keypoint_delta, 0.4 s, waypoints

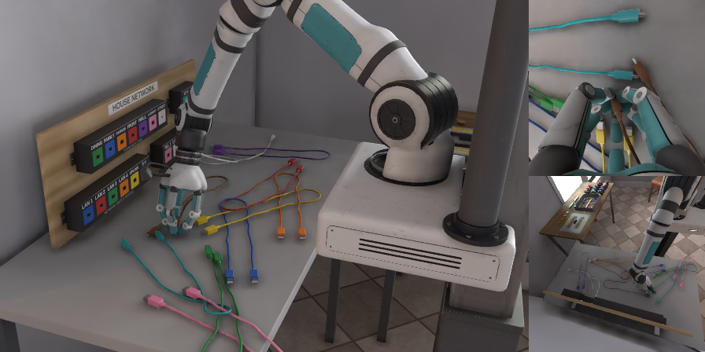R -183 687 1211, -13 93 -35, 32 37 87, 7, tips 0 -18 146, 11 -3 145, 5 7 144, -5 6 145, -11 -3 145. Base. Camera 707, 1 41 91, 100 -3 0

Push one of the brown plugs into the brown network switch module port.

R500500499503502508498497495t500507497i491502496m495493496r505493495l508502496 B500500500
